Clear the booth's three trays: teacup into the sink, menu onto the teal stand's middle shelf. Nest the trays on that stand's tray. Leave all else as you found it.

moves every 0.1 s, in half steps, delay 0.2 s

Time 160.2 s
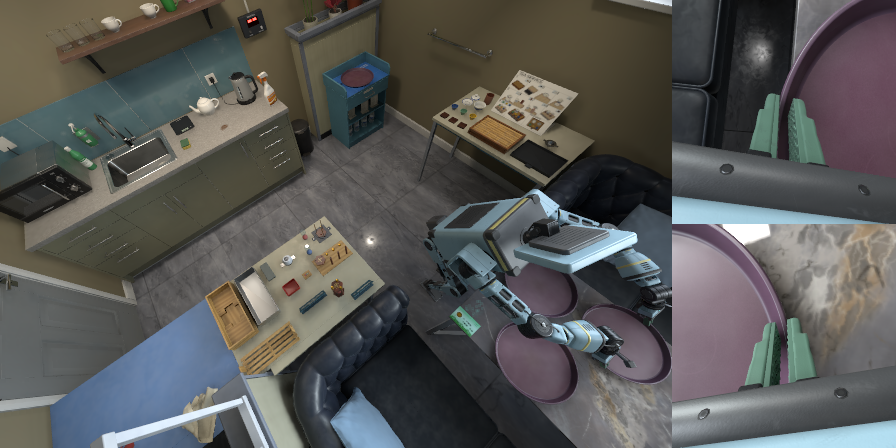C560 R784857247533581452416502446009e691804285 L858859294529581449415498448011e816808395

R450452491 L459452496e504470506
R421474485 L429476490e502482501
R401488480 L412490484e499488497
R395496480499504504500 L406494484503500497500e497490490
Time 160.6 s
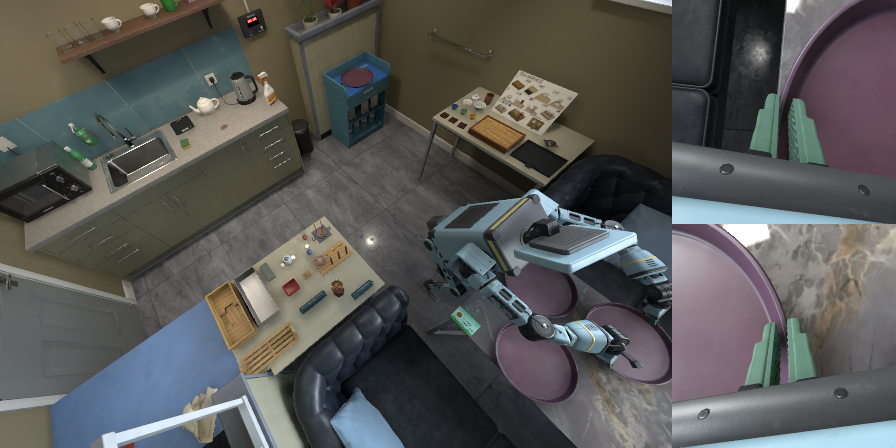C560 R780847247533581451416501446009e686798282 L854849294530581449415498448011e817802396

R394496482 L405496486e494492487
R392494481 L405498486e490492475
R392496481497504501500 L404498483503500497500e488492474
R392500481 L404498483
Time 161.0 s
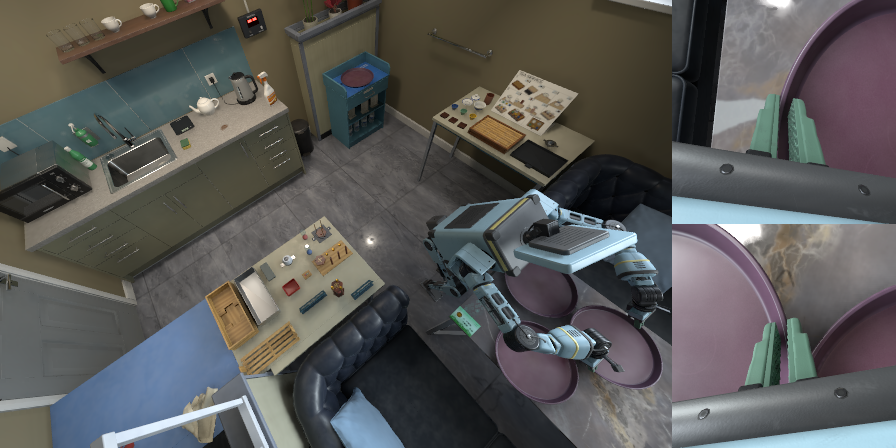C560 R759846243532581451416501447009e665796272 L833848289529581449414498448010e817801395

R393496479499504504500 L406496484
R393494479 L405496486
R392496481499504504500 L405498486504500495500e474492455
R390498480 L406498484e469490451
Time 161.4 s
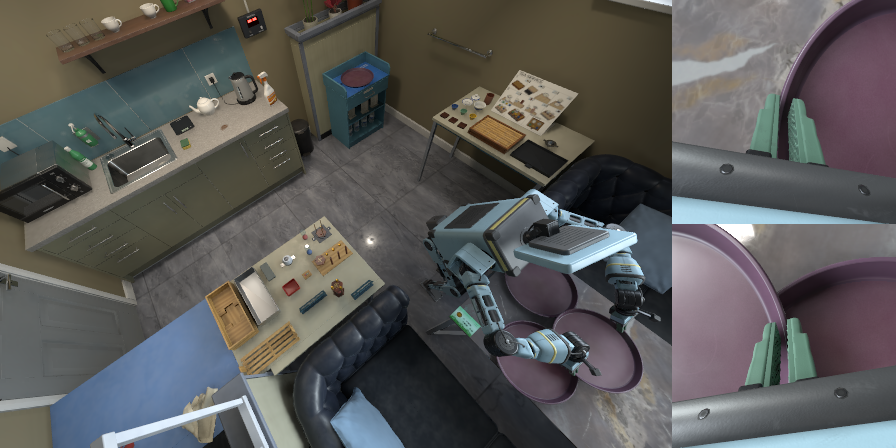C560 R737846240532581451415502447009e643796268 L812848285528581448414498449010e814800389

R390496480497504503500 L406496484e465492449
R392496481 L406498484e461494448
R391498478 L406500484504500495500e457494447
R393498479499504504500 L406498484e452494445
